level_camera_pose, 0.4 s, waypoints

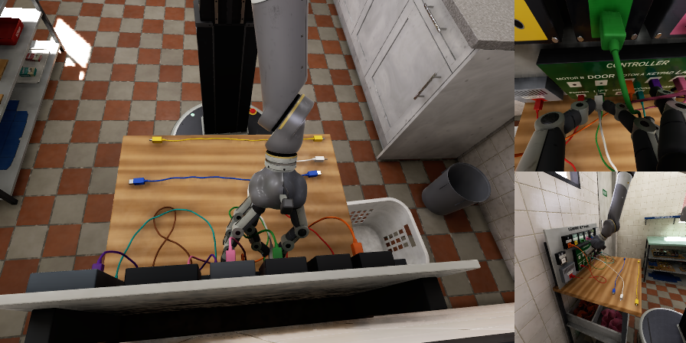R 99 608 150, 1 73 -68, -100 3 2, 10, tips 0 -20 176, 30 93 177, 0 14 178, -30 93 177. Camera 1565, 10 88 47, 99 -11 0
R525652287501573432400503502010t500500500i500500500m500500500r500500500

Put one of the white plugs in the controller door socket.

R524652286499573431400503504000t500510496m500486494
